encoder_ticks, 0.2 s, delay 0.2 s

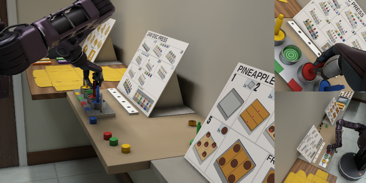R joints 113 8 -125 107 65 -74 124, 512 2 84, 7 -4 -100, 94 -34 8, 3, tips 13 29 104, 20 44 106, 5 46 105, -8 36 47, -18 35 43. Torso joints 579. Base. Camera -443 -1050 463, 73 63 -27, 66 -75 1
3337,2144,623,3264,2790,1201,3461,3,13,29,104,20,44,106,5,46,105,-8,36,47,-18,35,43,579,0,0,2048

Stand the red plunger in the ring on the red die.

3333,2143,622,3263,2786,1202,3463,0,13,37,101,20,40,104,5,42,104,-9,36,47,-18,35,43,579,0,0,2048
